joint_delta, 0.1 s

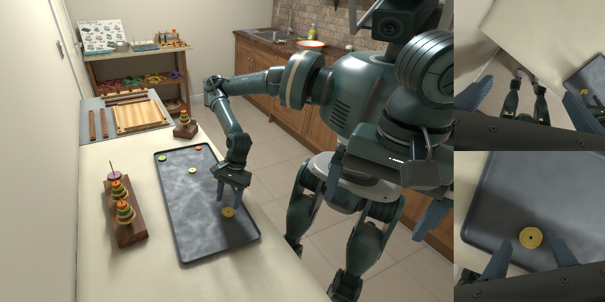R joints 10 75 -40 135 -135 70 54, 325 -291 65, 29 2 -96, 8 -100 0, 56. L joints 122 21 -100 80 -61 97 -122, 474 81 403, 0 0 -100, 0 -100 0, 110. Torso joints 494. Base. Camera 807 68 690, -65 -49 -57, -60 80 0

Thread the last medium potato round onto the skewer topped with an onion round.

R496496496494492495500500
